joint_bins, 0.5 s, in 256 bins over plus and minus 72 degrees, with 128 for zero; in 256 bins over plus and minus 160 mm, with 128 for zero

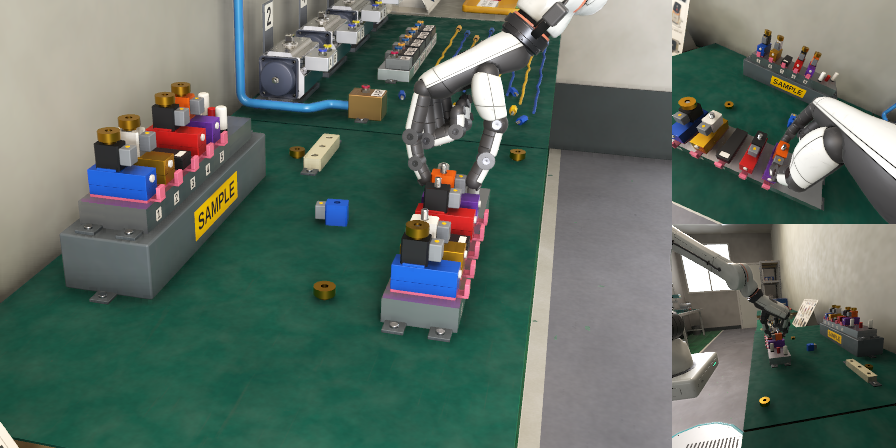R joints 6 -14 138 32 31 -41, 498 64 97, -3 28 -96, 100 3 -3, 26, tips 21 34 176, 21 99 178, 9 64 89, -14 61 80, -31 60 72. Torso joints 396. Base. Camera 350 1157 517, 24 -88 -41, -96 -27 2

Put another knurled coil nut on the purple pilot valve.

128 125 124 119 135 135 58 127 126 128 128 130 128 128 127 134 128 128 132 128 128 131 128 128 128 128
